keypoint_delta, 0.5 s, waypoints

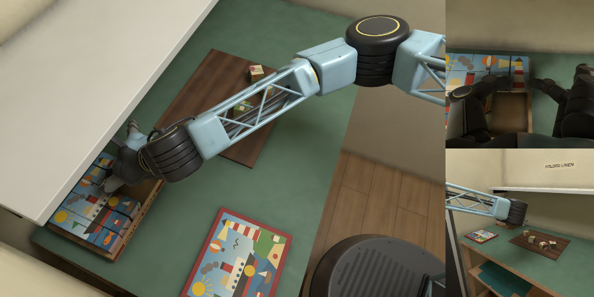R -258 683 386, -64 70 31, 42 -2 91, 32, tips 0 -29 157, 30 113 167, 0 26 160, -30 110 168. Camera 738, 1 84 54, 100 -1 0

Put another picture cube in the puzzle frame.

R506481507497500495503499508t500496501i500500500m500503500r500503498
